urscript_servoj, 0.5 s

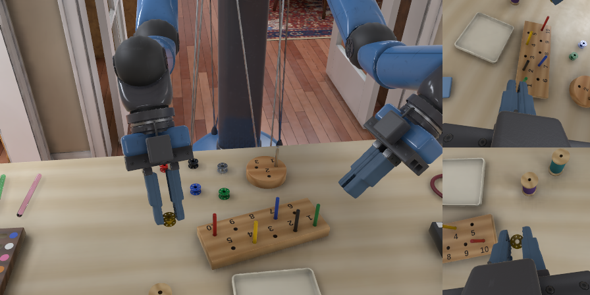R joints -9 62 53 8 -81 -13, 831 -61 77, 53 22 -82, 39 -92 0, 19. L joints 12 64 51 44 -98 -63, 780 206 109, 30 -64 -71, -90 -43 0, 4. Torso joints 414. Camera 1280 57 537, -80 -7 -60, -9 100 0
servoj([-0.1632, 1.0854, 0.9176, 0.1374, -1.4078, -0.2183]) # right
rq_move(203) # right
servoj([0.2066, 1.1129, 0.8814, 0.7681, -1.7115, -1.1056]) # left
rq_move(245) # left
set_torso([0.414])

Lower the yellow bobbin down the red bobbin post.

servoj([-0.2690, 1.0977, 0.9390, 0.0773, -1.4321, -0.1187]) # right
rq_move(211) # right
servoj([0.2060, 1.1155, 0.8770, 0.7674, -1.7098, -1.1066]) # left
rq_move(236) # left
